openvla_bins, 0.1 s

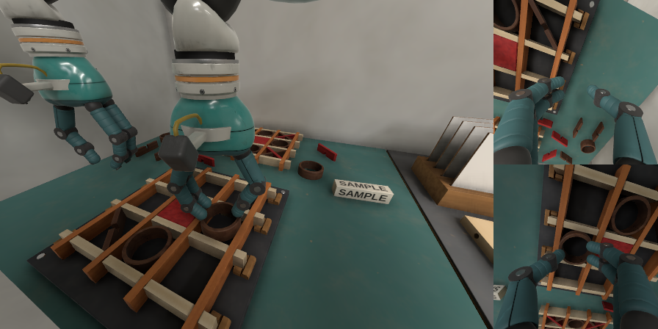R -37 58 245, -1 87 50, -99 -6 10, 32, tips 0 -25 145, 12 24 146, -12 24 147. L -243 -14 302, -1 86 51, -99 -6 9, 33, tips 0 25 145, 12 -25 147, -12 -25 147. Base. Head 10 30. Camera 1059, 0 -87 -50

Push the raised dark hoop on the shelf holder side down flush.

128 129 129 128 128 128 67 128 128 128 128 128 128 128 128 128 128 128 128 128 128 128 67 128 128 128 128 128 128 128 128 128 128 128 128 128 128
